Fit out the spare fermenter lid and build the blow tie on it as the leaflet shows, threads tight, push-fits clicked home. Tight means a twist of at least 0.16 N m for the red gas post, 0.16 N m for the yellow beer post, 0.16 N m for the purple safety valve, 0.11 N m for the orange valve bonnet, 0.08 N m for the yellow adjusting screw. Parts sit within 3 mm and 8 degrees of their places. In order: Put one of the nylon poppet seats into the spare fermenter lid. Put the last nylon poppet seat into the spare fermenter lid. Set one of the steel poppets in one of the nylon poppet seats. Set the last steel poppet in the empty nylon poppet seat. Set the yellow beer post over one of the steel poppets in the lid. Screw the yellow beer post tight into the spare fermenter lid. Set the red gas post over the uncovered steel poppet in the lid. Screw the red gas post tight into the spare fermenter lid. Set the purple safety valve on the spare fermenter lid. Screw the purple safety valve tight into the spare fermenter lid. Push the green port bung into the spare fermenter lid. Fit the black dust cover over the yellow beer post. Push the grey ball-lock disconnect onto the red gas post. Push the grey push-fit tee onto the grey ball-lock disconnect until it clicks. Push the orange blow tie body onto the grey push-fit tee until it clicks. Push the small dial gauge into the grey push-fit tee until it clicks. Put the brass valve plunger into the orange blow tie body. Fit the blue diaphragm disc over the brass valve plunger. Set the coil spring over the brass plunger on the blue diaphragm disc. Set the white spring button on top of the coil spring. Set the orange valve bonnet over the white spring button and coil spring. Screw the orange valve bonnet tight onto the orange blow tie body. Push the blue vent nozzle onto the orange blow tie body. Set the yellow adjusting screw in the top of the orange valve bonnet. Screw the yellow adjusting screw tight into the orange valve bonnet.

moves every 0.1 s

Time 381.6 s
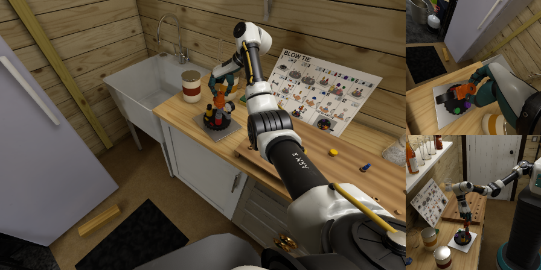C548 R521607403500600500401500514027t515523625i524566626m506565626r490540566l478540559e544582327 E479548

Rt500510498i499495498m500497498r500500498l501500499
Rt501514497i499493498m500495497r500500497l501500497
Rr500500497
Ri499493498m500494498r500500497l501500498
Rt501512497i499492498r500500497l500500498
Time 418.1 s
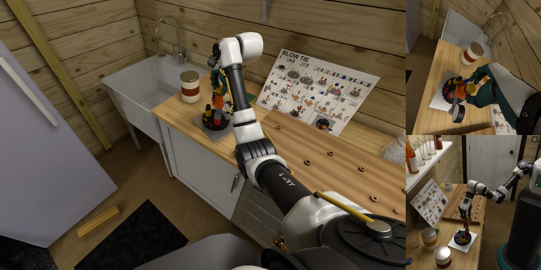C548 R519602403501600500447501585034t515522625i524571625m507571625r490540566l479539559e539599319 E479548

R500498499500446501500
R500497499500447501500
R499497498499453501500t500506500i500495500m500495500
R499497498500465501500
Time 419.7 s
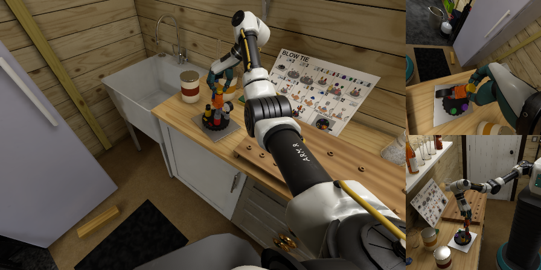C548 R519602403500600500400500500021t514529624i524564625m506565625r490540560l479540554e541575330 E479548

R499498498500517500500
R499498498500520500500r500501498l500500498
R499498498500532500500
R499498498501544500500
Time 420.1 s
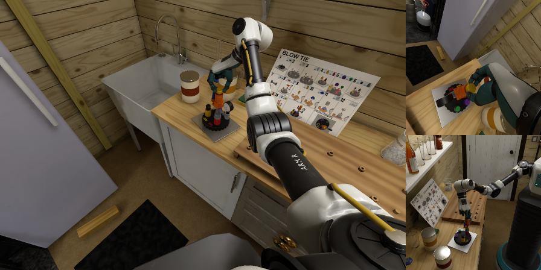C548 R519602403500600499405500532021t514529624i524564625m506565625r490541558l479540552e544586326 E479548

R499498498501551500500t502515496r500501499l500501499
R499498498500553500500
R499498499500555500500
R499498499500556500500r499501499
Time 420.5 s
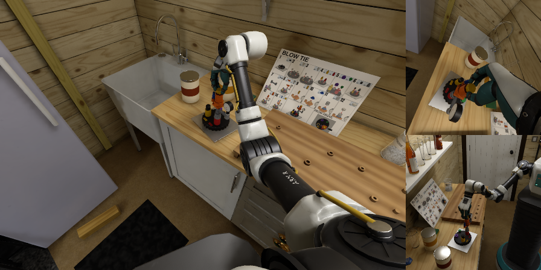C548 R519602403500600500452500588021t514529624i524564625m506565625r490542557l478541551e539599318 E479548

R499499499500556500500
R499498498500556499500
R499498498499556499500
R499498499499555499500
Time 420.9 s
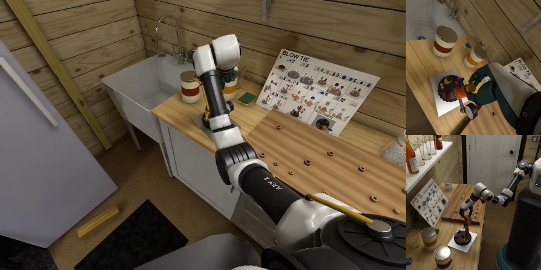C548 R520602403499600500529500596021t514529624i524564626m506565625r489543556l478542551e523600315 E479548

R499499499499555499500
R499498498499554499500
R499498498500551499500
R500498499500546499500
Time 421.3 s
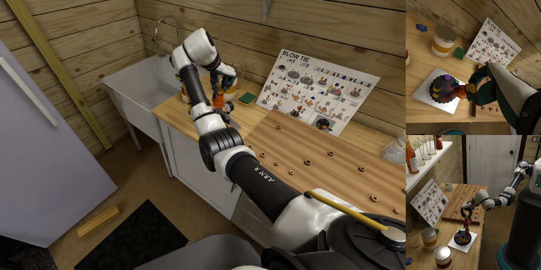C548 R520602403500600500587500549021t514529624i524564625m506565625r489543556l478542551e513588319 E479548

R500498498500535499500t501508498i499496499m500496499
R500498498500518500500t500501500i500499500m500499500
R499498498500497500500t500498500i500502500m500502500
R500498498500477500500t500496500i500504500m500504500
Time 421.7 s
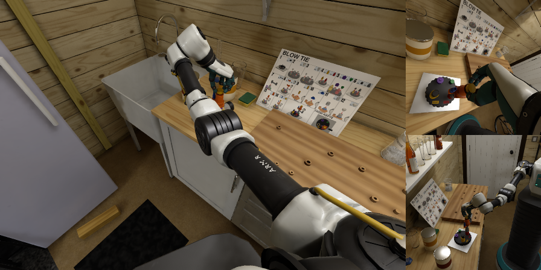C548 R520602403500600500597500523023t514527625i524565626m506566625r489543556l478542551e512579322 E479548

R499499498500463500500t500494500i500507500m500507500r500499502l500499501
R500499498500454500500i500505500m500505500
R500498498500449500500t501498500m500502500r500498506l501498505
R500498498500445500500r500499504l501499504
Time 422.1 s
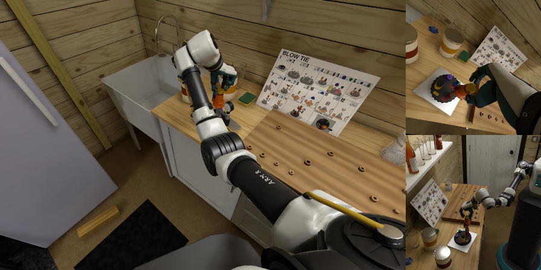C548 R520602403500600499566500575035t514522625i524572626m506572625r490541559l478540553e516594316 E479548

R500498499500445500500
R499498499500445500500r500500502l500500502
R499498499500445500500
R499498498500445501500r500500502l500500502
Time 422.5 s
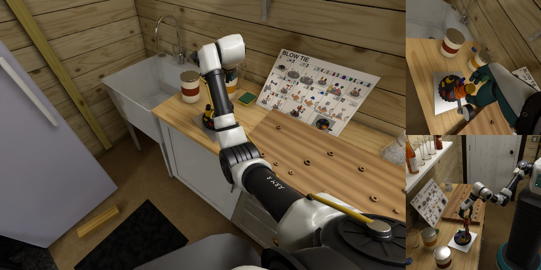C548 R520602403501600500494500600034t515522625i524572626m506572625r490541563l478539557e529601316 E479548

R499498498500445501500r500500502
R499498498500445501500r500500502l501500502
R499498499500446501500r500500502
R500498499500447501500
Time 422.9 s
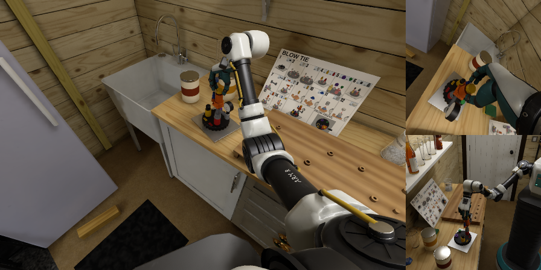C548 R519602403501600500426500567034t515522625i524572626m506572625r490541565l479539559e543595321 E479548

R500497498499448501500t500502500i500498500m500499500
R500497498499458500500t500506500i500494500m500495500
R499497498500471500500t500506500i500494500
R499498498500480500500t500506500i500494500m500495500
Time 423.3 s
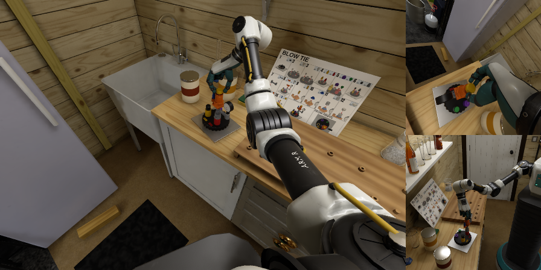C548 R519602403500600500401500513025t515527625i524567626m506568625r490541566l479539559e543580328 E479548

R499498498500483500500t500501500i500494500m500495500
R499498498500483500500i500499500m500495500
R499498498500483500500t500505498i499497499m500499499
R500498498501485500500t500512497i499496499m500498499r500500498l500500499
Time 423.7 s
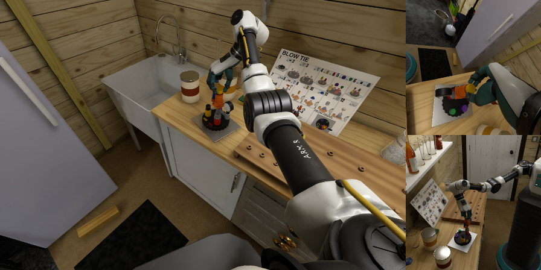C548 R519602403500600499401500488023t516526625i524564626m506564626r490541566l479539559e539567332 E479548

R500498497501491500500t500515496i499494498m500497498r500500497l500500497
Rt499512497l501500497
Rm500496498r500500497
Rm500495498r500500497l501501498
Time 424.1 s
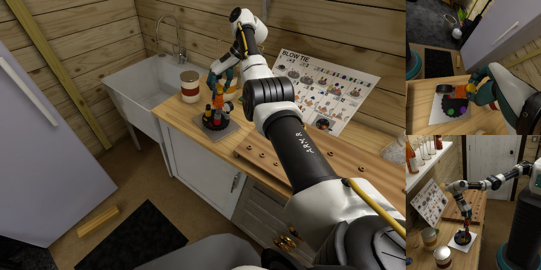C548 R520602403500600500402500481021t515529624i524564626m506565625r490540563l479539557e538562332 E479548

Rt500512497l500500498
Rr500500497l500500498
Ri499493498l500500498
Rt500513497r500501497l500501498
Rl500501498
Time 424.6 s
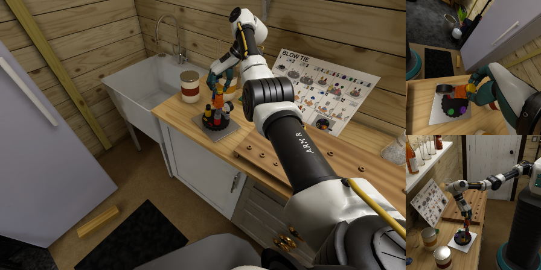C548 R520602403500600500402500481021t515529624i524564626m506565625r490541558l478540553e538562332 E479548

R498497496r500501498l500501498
Rt500513496m500494498r500501498
Rt500514496l500501499
Rr500501499
Ri499492498r500501499
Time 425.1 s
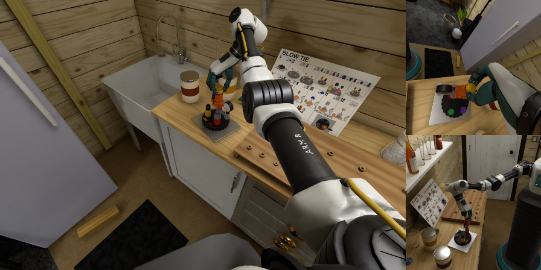C548 R519602402500600500402500481021t515529624i524564626m506565625r490542556l478542551e538563332 E479548

Rt500515496
R499498497500506500500
R499498497500513500500t501515496
R499498497500517500500
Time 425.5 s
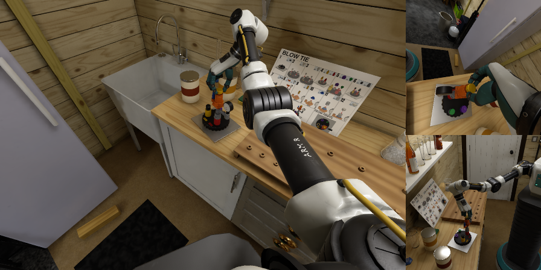C548 R519602402500600500401500489020t514529625i525563626m506565625r490543556l478542551e539570331 E479548

R499498497500519500500
R499498498500519500500
R499498498500520500500
R499498498500530500500
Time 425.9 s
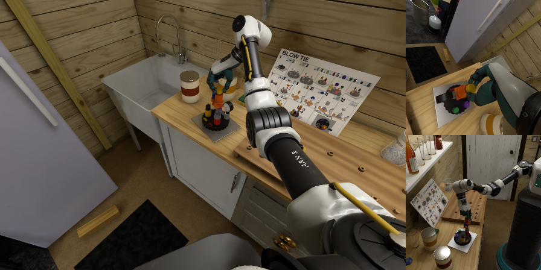C548 R519602402500600500401500516020t514529625i525563626m506565625r490543556l478542551e543582328 E479548

R499498498500542500500
R499498497500550500500
R499498498500553500500
R499498498500555500500t503515496i498493498
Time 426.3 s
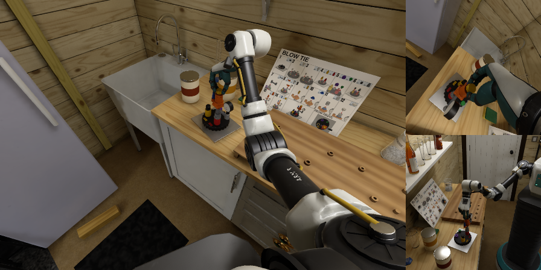C548 R519602402500600500432500573020t514529624i525563626m506565625r490543556l478542551e542597320 E479548

R499498499500555500500
R499498498500555499500
R499498498500555499500
R499498498500556499500
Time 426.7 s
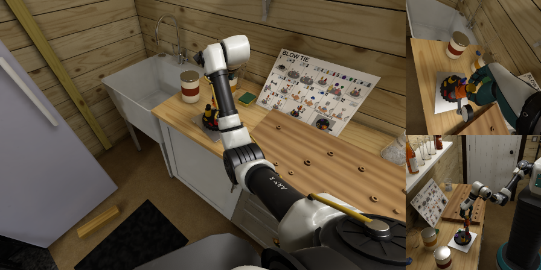C548 R519602402499600500504500600020t515529624i524564626m506565625r490543556l478542551e528602315 E479548

R499498498500556499500
R499498498499555499500
R499498498499554499500
R500498498499552499500
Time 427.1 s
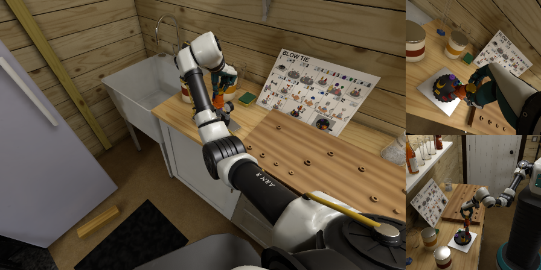C548 R520603402499600501573500568020t515529624i524564626m506565625r490543555l478542551e515594316 E479548

R500498498499548499500
R499498497499540499500t502509497i499494498m500495498
R500498497500523499500t500502500i500499500m500499500
R500498497500502500500t499498500i500501500m500502500
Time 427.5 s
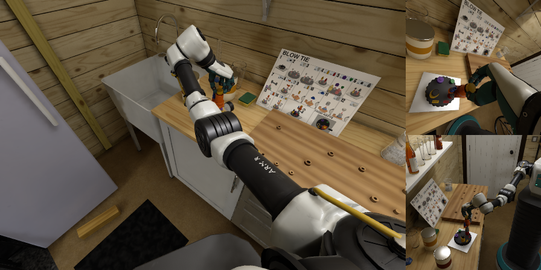C548 R520603402500600500598500521021t516529625i524565626m506565625r490543555l478542551e511579322 E479548

R500498497500480501500t499497500i500504500m500504500
R499498498500465500500t499494500i499507500m500507500r500500501l500500501
R500498498500456500500i499507499m500505500r500499504l500498504
R500498499500450500500i500503500m500502500r500497505l500499503
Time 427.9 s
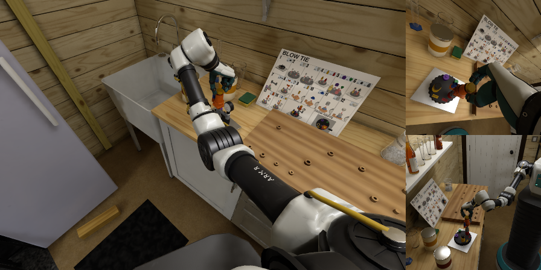C548 R520602402500600500581500558034t515523625i524572626m506572625r490542557l478541552e514591318 E479548

R500499499500446500500r500498506l501498505
R499498499501445500500i500499500r500499503l501500503
R499498498501445500500r500500502l500500503
R499498498500445500500r500500502l500500502
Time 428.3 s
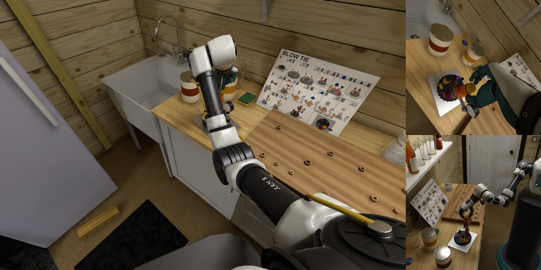C548 R520603402500600500518500598035t515522625i524572626m506572625r490540562l478540557e524601315 E479548

R499498499500445500500
R500498499500446500500r500500502
R500498498500445500500r500500502l501500501
R499498498500444501500
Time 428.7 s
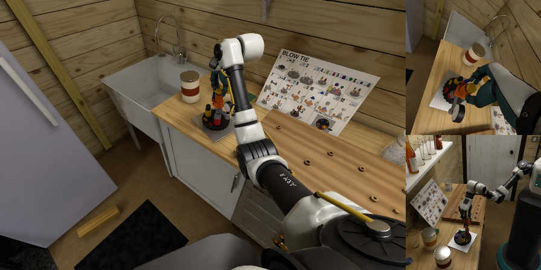C548 R519603402501600500443501582035t515522625i524572625m506572625r490540565l478540559e540599319 E479548

R499497499499446501500
R500498499499448501500l500499501
R499497498500455501500t500507500i500495500m500495500
R499497498500467501500
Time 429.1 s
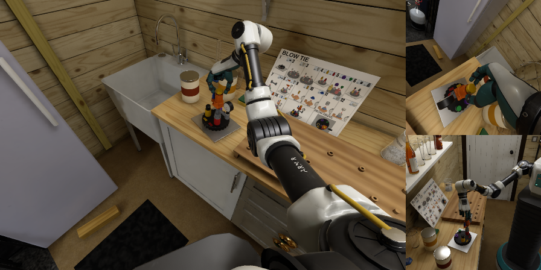C548 R519603402500600500403500524032t515523625i524570625m506570625r490540566l479539560e544584326 E479548

R499498498500477500500t500506500i500495500m500495500
R500498498500480500500t500501500i500495500m500495500
R499498498500481500500t500500499i500495500m500495500
R499498499500482500500i500494500m500500499
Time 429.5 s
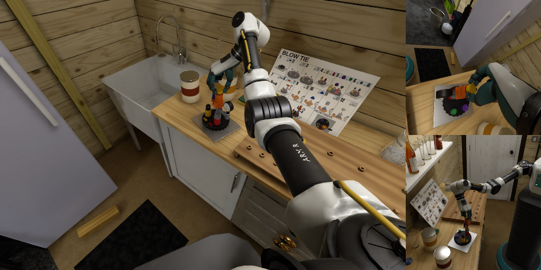C548 R519603402500600500400500493023t516526625i524564626m506565626r490540566l479539560e540572331 E479548

R499498498500487499500i500494500
R500498497501494499500t499504499i500499499m500498499
R500499497501504500500t500510498i499497498m500494499r500500499l500501498
R500499498500513500500t500516496i498494497m500492498r500500497l501500497
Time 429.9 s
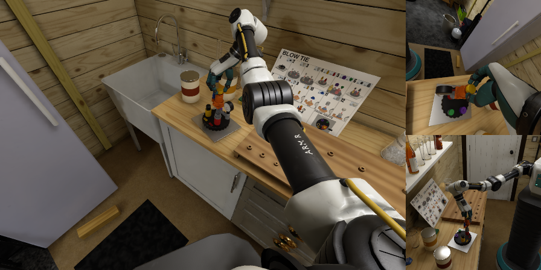C548 R519603402500600500401500483022t516526624i524562625m506564625r490540566l479539559e539566332 E479548

R500498497500518500500t501516496i498493498l501500497
R500498497500519500500t501515497r500500497l501500497
R499498498500519500500t501511498i499495499m500495499r500500497
R499498498500520500500m500494498r500500497l500500498
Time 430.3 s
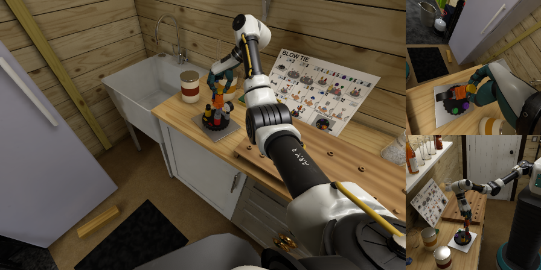C548 R519603402500600500400500509021t516527625i523562626m506564625r490540562l479539556e542579328 E479548

R499499498500530500500r500500497l500500498
R500499498500541500500r500500497l500501498
R500499498500549500500
R499499498500553500500t501512497i499494498m500493498r500501498l500501498
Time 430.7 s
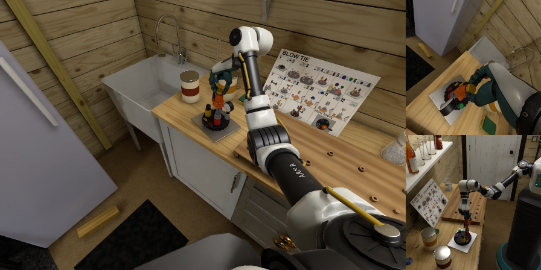C548 R519603402500600500419500559021t516527625i524562626m506564625r491540558l479540553e544594322 E479548

R499499498500555500500t501514496i499493497m500492497
R499499498500556500500i499492498r499501499
R499499498500556499500t502514496m499491496r499501499l500501499
R499499498499556499500
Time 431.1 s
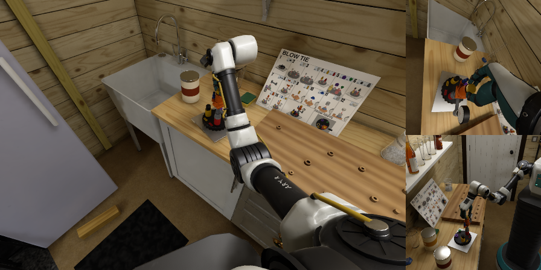C548 R519603402499600501484499599020t516528624i524562626m506564625r490541557l478541552e532602315 E479548

R500499498499555499500i499492497r500502499
R500499497499555499500
R499499497499555499500
R499499497499556499500
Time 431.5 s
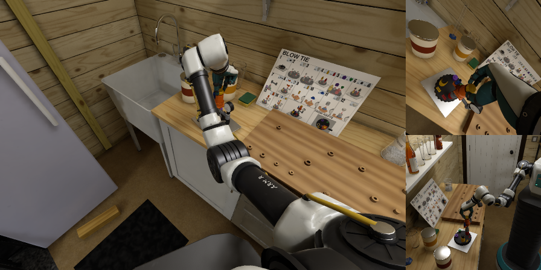C548 R520603402499600500558500581020t517528624i525563625m506564625r490543556l478542551e518597315 E479548

R499499497499552499500
R499498497499548499500
R499498497499540500500t500509498i499495498m500495498
R499498497499523500500t500502500i500499500m500499500
